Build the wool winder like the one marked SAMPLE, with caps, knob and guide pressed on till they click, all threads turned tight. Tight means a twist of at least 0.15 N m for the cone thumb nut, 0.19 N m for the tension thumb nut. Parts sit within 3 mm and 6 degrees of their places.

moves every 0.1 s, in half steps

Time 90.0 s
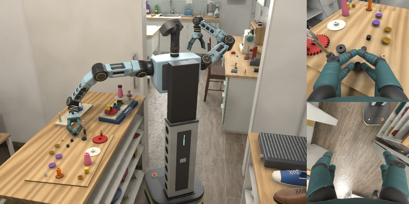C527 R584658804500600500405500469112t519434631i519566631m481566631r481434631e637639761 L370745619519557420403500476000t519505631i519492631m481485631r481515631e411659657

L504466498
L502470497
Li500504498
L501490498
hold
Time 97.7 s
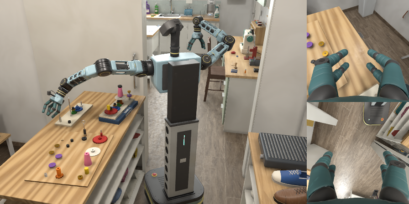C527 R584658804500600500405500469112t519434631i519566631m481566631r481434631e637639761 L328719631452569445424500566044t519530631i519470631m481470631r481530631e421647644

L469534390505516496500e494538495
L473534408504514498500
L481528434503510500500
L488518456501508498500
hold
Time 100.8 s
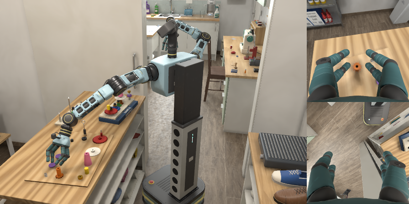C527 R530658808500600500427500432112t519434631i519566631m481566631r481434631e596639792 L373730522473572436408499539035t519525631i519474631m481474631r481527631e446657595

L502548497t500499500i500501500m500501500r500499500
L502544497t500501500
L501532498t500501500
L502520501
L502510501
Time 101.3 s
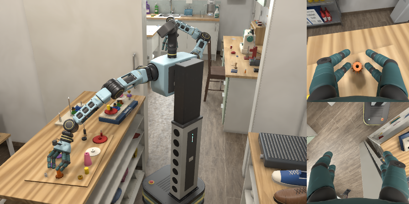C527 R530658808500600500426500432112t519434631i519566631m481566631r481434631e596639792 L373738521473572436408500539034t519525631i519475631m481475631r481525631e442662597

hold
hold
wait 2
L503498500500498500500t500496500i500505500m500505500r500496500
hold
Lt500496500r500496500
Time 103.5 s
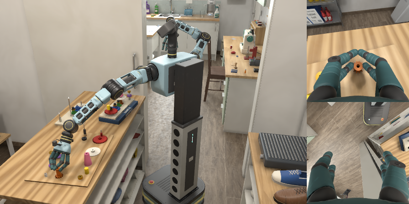C527 R530658808500600500426500432112t519434631i519566631m481566631r481434631e596639792 L373739522473572436408500538000t519507631i519493631m481483631r481519631e441663598

L503472500t500497500i500503500m500506500r500495500
L503464500t500497499i500505498m500504499r500496499
L503464500m500504498r500495498
L503470500t500497498i500506497r500495498
hold
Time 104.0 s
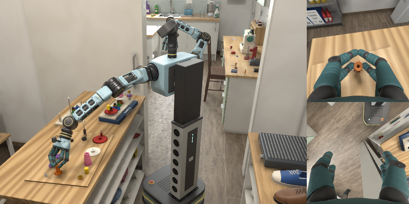C527 R530658808500600500426500432112t519434631i519566631m481566631r481434631e596639792 L373733522474572436408500538000t519507631i519494631m481485631r481518631e443659596

hold
hold
hold
L501488508500504500500
L500478520500510500500t500497499i500505498
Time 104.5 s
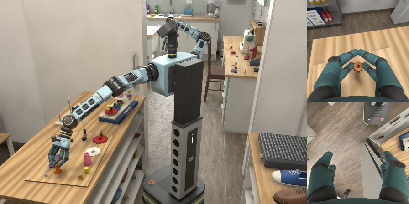C527 R530658808500600500426500432112t519434631i519566631m481566631r481434631e596639792 L373732522473572436408500539000t519507631i519494631m481485631r481518631e444658596

L498462540500518500500
L494448562500526500500t500498499i500504498e554442480
L490438584500534500500e561436481
L485438601499542502500e563436485
L482446611499546502500e557444490
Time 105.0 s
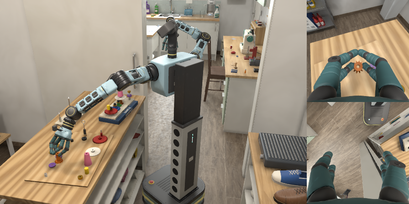C527 R530658808500600500426500432112t519434631i519566631m481566631r481434631e596639792 L370722535462572442417501555000t519507631i519494631m481485631r481518631e454647592

L482456616502550501500e552454494
L482464619502550501500i500504498e545462496
L482468619502550501500e538468498
L482470619500550500500e532472501
L484472620501550498500e526476502
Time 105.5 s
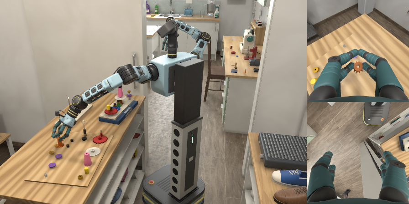C527 R530658808500600500426500432112t519434631i519566631m481566631r481434631e596639792 L366715560444572458441501580000t519507631i519494631m481485631r481518631e463639592

L484472620503550500500e519478504
L484472620503550500500
L483470617502550501500
L484472620502550501500
L484472620502550501500t500498499
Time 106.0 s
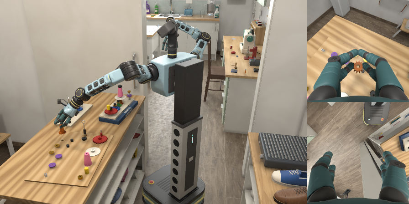C527 R530658809500600500426500432112t519434631i519566631m481566631r481434631e596639792 L361709585433572480472500596000t519507631i519494631m481485631r481518631e466634593

L484472620500550500500
L484472620500550500500e494500501
L485472618503550500500
L485472618503550500500i500503498
L483470617503552500500
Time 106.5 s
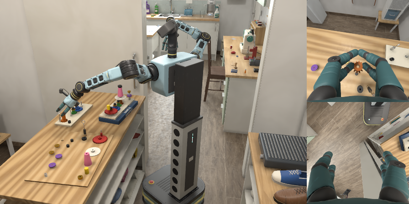C527 R530658809500600500426500432112t519434631i519566631m481566631r481434631e596639792 L357703610431572505507501600000t519507631i519494631m481485631r481518631e465633593

L483470617502552501500
L484470620502550501500
L485470618502550501500
L485470618502550501500
L485468618502550501500
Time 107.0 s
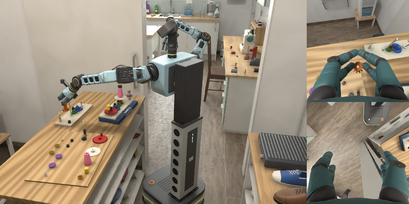C527 R530658809500600500426500432112t519434631i519566631m481566631r481434631e596639792 L353697635437572529542500591000t519507631i519494630m481485631r481518631e458641592

L485468618502550501500
L486470617500548500500
L486472617500548500500
L486480614502548501500
L486490614502548501500
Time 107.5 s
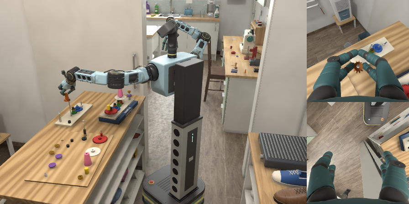C527 R530658809500600500427500432112t519434631i519566631m481566631r481434631e596639792 L350692661451572549571500570000t519507631i519494630m481485631r481518631e444650597

L488502603502544501500
L491512590502538501500
L493514567502528501500
L498512546500520500500
L501506526
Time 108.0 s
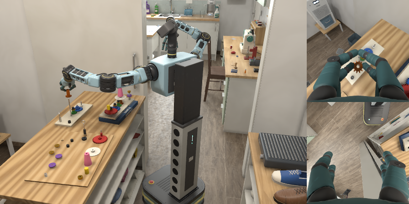C527 R530658809500600500427500432112t519434631i519566631m481566631r481434631e596639792 L348694679466572560587500550000t519507631i519494630m481485631r481518631e432657605

hold
hold
hold
L498500506
L494502515
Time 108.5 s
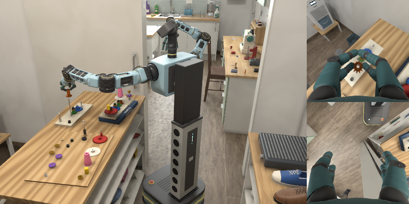C527 R530658808500600500426500432112t519434631i519566631m481566631r481434631e596639792 L348694680467572561588500548000t519507631i519494630m481485631r481518631e431658607

L487506528502502501500
L482508534
L486510532
L489510524
L495508514
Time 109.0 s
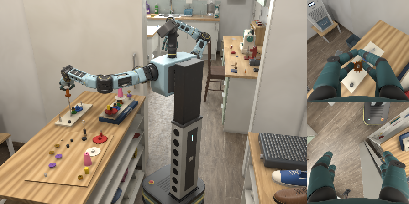C527 R530658809500600500427500432112t519434631i519566631m481566631r481434631e596639792 L344696686467572561588500547000t519507631i519494630m481485631r481518631e427661611

L499508504
L502510501
L503514500
L503522500
L503534500
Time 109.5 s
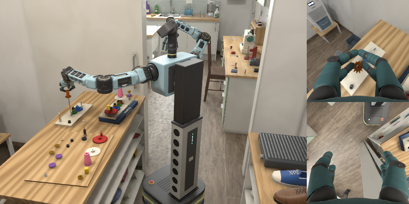C527 R530658809500600500426500432112t519434631i519566631m481566631r481434631e596639792 L344699687467572561588500547000t519507631i519494630m481485631r481518631e426662612

L503550500
L503564500
L504574498
L502578497
L503578500
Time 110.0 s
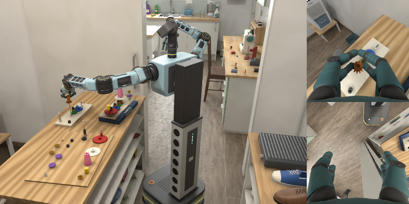C527 R530658809500600500426500432112t519434631i519566631m481566631r481434631e596639792 L344712687467572561588500547000t519507631i519494630m481485631r481518631e426663612

L503580500
L503580500
L502578497
L504574498
L502564497
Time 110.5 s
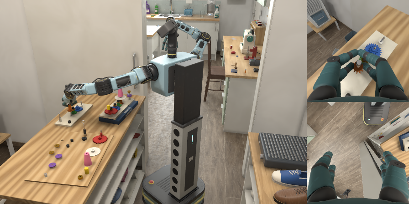C527 R530658809500600500427500432112t519434631i519566631m481566631r481434631e596639792 L344729687467572562588500547000t519507631i519494630m481485631r481518631e424667615

L503548500
L503530500
L503514500
hold
hold
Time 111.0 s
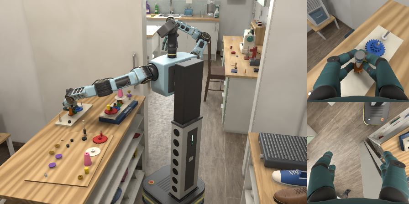C527 R530658809500600500427500432112t519434631i519566631m481566631r481434631e596639792 L344736687467572561588500547000t519507631i519494630m481485631r481518631e424669616

hold
L503498500498502499500t500499499
Lt500505500i500497500m500500499r500500499
Lt500516501i500484501m500492500r500507500
Lt500523501i500476501m500487500r500511500
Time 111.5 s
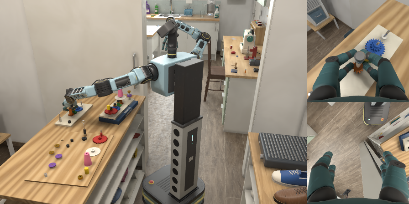C527 R530658809500600500426500432112t519434631i519566631m481566631r481434631e596639792 L344736687468572561588500547012t519516631i519487631m481481631r481521631e423670617

L501490498m500487500r500511500
L502482497502498501500m500491500
L506468492
L511454486500496500500
L516434475500494500500t500499499i500500499
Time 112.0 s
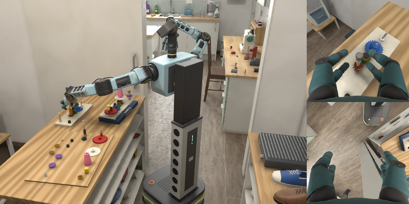C527 R530658809500600500426500432112t519434631i519566631m481566631r481434631e596639792 L345731686467572561588500548045t519531631i519470631m481471631r481530631e425667615

L518418466500488500500
L524412453498476499500t500499500
L531418441497460498500e550444445
L540440422495442496500e564430443
L550462405496426495500e568422451
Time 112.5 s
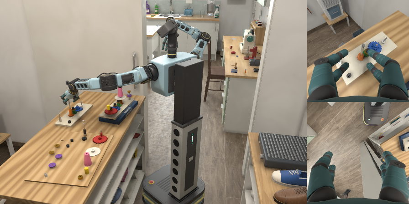C527 R530658809500600500426500432112t519434631i519566631m481566631r481434631e596639792 L350716673453574548572500569043t519529631i519470631m481470631r481530631e434655604

L561482394496414495500e571418461
L569494389498408493500e568430468
L575500389498404493500
L578502388498400493500
L580504388498398493500
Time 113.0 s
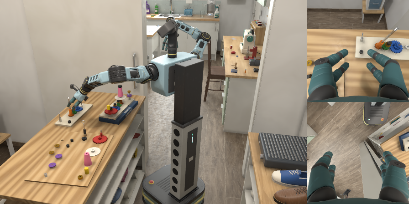C527 R531658809500600500426500432112t519434631i519566631m481566631r481434631e596639792 L364715650437577509514500599043t519529631i519470631m481470631r481530631e448641597

L585504389500398493500
L589506389500398493500i500500501
L594508393502398491500
L600510398502398491500e526492492
L604514403503400490500e523496492
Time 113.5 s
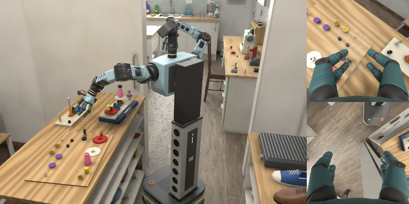C527 R531658809500600500426500432112t519434631i519566631m481566631r481434631e596639792 L383716627450581468445499583043t519529631i519470631m481470631r481530631e456637594

L605528408503404492500
L600542415503410492500
L593562427505420494500
L584574437505430494500
L571578451504442495500
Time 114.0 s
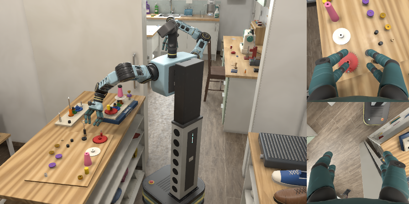C527 R531658809500600500426500432112t519434631i519566631m481566631r481434631e596638792 L403727611478584450408499539043t519529631i519470631m481470631r481530631e459637593

L558572461502452497500
L545556473502466497500
L531536481501478498500
L517520490501488498500
L509508494
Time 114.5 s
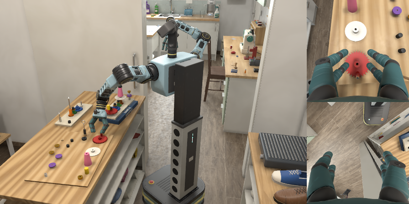C527 R530658809500600500426500432112t519434631i519566631m481566631r481434631e596639792 L411737606490585448402500519043t519529631i519470631m481470631r481530631e456639594

L504502498
hold
hold
L501510498t500495500i500506500m500505501r500496501
L501524498e487518501
L500542500t500495499m500505500r500495500
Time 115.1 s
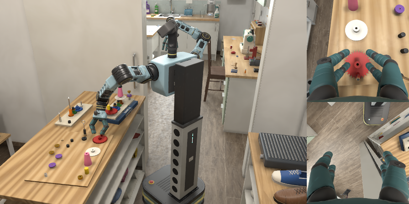C527 R531658809500600500426500432112t519434631i519566631m481566631r481434631e596639792 L411739606490585448402500519035t519525631i519475632m481474632r481527631e455640594

L502550501t500494500i500506500m500506500r500495500
L502546501t500495500i500506500m500506500r500494500
L501532498t500496500i500506500m500506500r500495500
L503518500t500495500i500506500m500506500r500495500
L503508500500498500500t500495500i500506500m500506500r500495500
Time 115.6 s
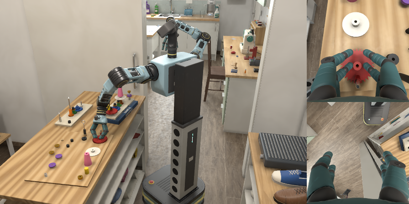C527 R530658809500600500426500432112t519434631i519566631m481566631r481434631e596639792 L411747606490585448402500519020t519518631i519482631m481481631r481520631e450644595

Lt500495500i500506500m500506500r500495500
L501500498500500500500t500495500i500506500m500506500r500495500
Lt500495500i500506500m500501500r500499500
L501500498t500495500i500506499
Lt500495500i500506499r500500499
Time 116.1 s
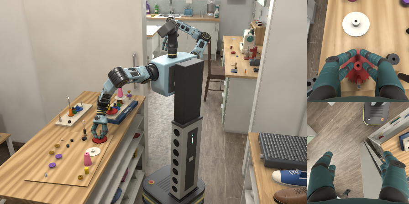C527 R531658809500600500426500432112t519434631i519566631m481566631r481434631e596639792 L411747606490585448402500518004t519511631i519490631m481483632r481519632e449645595

Lt500495500i500506500m500501499
Lt500495500
Lt500499500i500501500m500503499r500498500
Lt500497498i500504497m500508497r500493498
L501498498t500498498i500504497m500507498r500494498
L501492498t500494497i500509495m500512496r500489496
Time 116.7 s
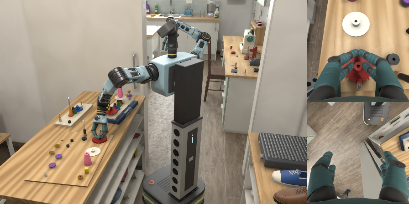C527 R530658809500600500426500432112t519434631i519566631m481566631r481434631e596639792 L411747606490585448402500519000t519507631i519494631m481484631r481518631e449645595

L501484498t500498499i500503498m500506498r500494498
L503474500i500503499
L503466500
L503466500
L503472500
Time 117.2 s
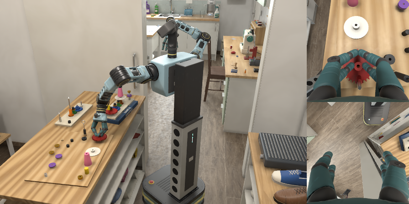C527 R530658809500600500426500432112t519434631i519566631m481566631r481434631e596639792 L411742606490585448402500519000t519507630i519494630m481485631r481518631e452642594

hold
L501492498
hold
hold
hold
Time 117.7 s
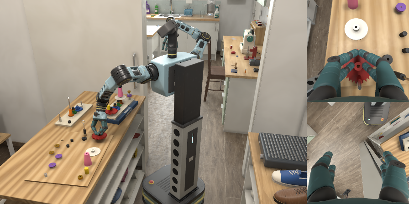C527 R530658809500600500426500432112t519434631i519566631m481566631r481434631e596639792 L411740606490585448402500518000t519507630i519494631m481485631r481518631e454641594

hold
hold
Le510514490
Le523530479
Le529544474
Le531550475
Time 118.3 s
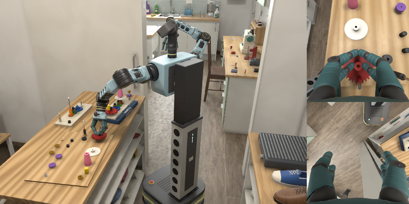C527 R530658809500600500427500432112t519434631i519566631m481566631r481434631e596639792 L411740606490585448402500519000t519507630i519494631m481485631r481518631e456645592

Le532552477
Le534552478
hold
hold
hold
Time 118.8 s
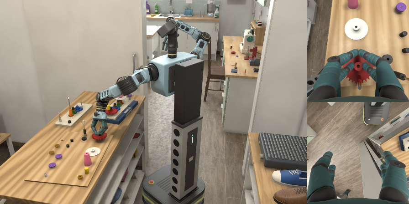C527 R531658809500600500426500432112t519434631i519566631m481566631r481434631e596639792 L411740606490585448402500519000t519507630i519494631m481485631r481518631e461654588

hold
hold
hold
L500490507500502500500
L494482518500506500500
